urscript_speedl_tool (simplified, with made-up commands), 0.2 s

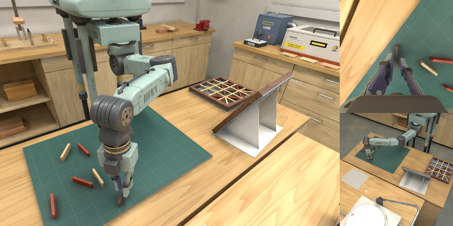R -110 490 368, 1 100 0, -98 1 22, 15. Base. Camera 548, 2 55 84, 100 -4 0

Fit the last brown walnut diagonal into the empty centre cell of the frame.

speedl(in_tool([-0.001, 0.000, 0.048, 0.00, 0.00, 0.00]), a=5)
rq_move(222)
set_base([0.000, 0.000, 0.00])
